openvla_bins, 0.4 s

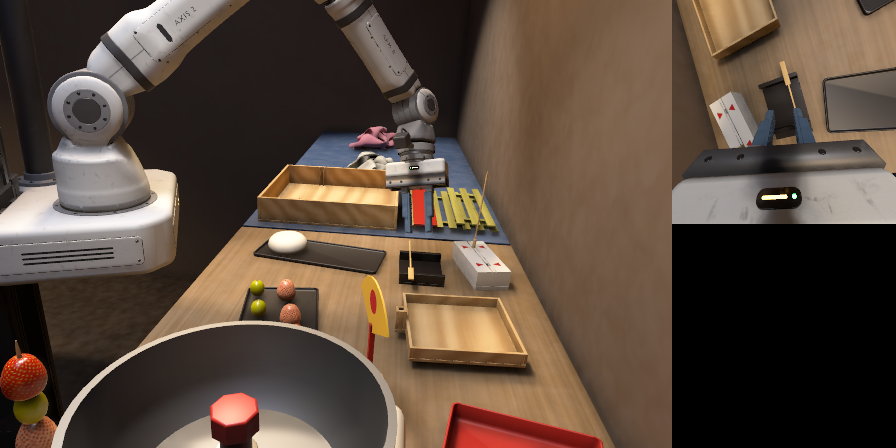R 154 5 937, 1 100 -9, -93 5 35, 26. Camera 411, 3 -94 -35

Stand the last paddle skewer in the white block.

121 134 127 89 94 149 61
